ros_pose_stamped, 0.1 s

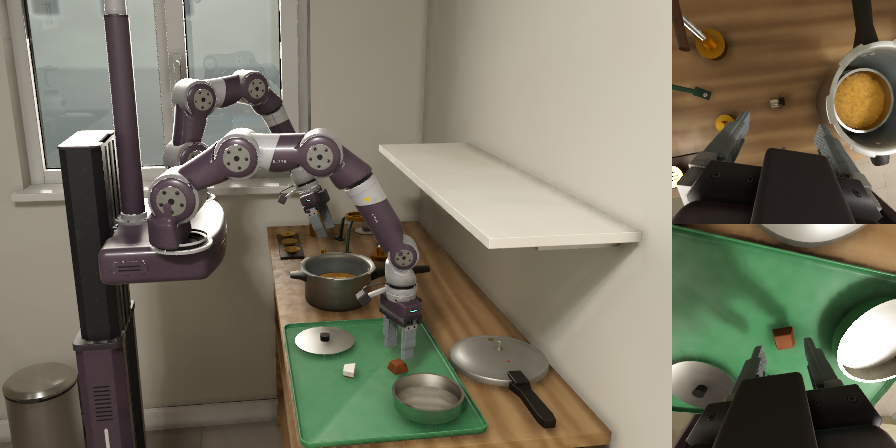R 522 -274 920, 0 0 -100, 34 -94 0, 55. L 446 328 1011, 36 -14 -92, -36 -93 0, 94. Base. Camera 174 -1520 1601, 16 94 -29, 99 -16 0
right_pose: {position: {x: 0.5215, y: -0.2739, z: 0.9196}, orientation: {x: 0.985, y: 0.170, z: -0.002, w: 0.002}}
right_gripper: {position: 0.0553}
left_pose: {position: {x: 0.4464, y: 0.3281, z: 1.0108}, orientation: {x: 0.964, y: -0.179, z: 0.191, w: 0.036}}
left_gripper: {position: 0.0938}
base: {forward: 0.0000, left: 0.0000, turn_left: 0.000}

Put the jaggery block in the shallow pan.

right_pose: {position: {x: 0.5221, y: -0.2738, z: 0.9151}, orientation: {x: 0.986, y: 0.168, z: -0.003, w: 0.002}}
left_pose: {position: {x: 0.4464, y: 0.3283, z: 1.0108}, orientation: {x: 0.964, y: -0.179, z: 0.191, w: 0.036}}
base: {forward: -0.0001, left: 0.0001, turn_left: 0.000}
